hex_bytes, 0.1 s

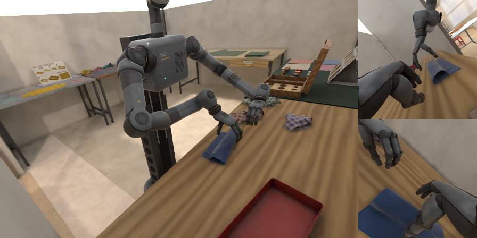R 193 512 742, 2 100 -1, 85 -2 -53, 88, tips 17 -6 124, 28 99 125, 6 99 125, -17 99 121. L 336 516 846, -27 86 -43, 46 50 73, 23, tips 17 -27 123, 25 -66 125, 6 -66 124, -14 -66 121. Base. Camera 1379, -5 47 88, 99 11 0

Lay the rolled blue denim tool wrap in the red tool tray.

801800827800800800158800800800800800800800800800800800800800800800800800800C2C800800800800800800800800800800800800800800800
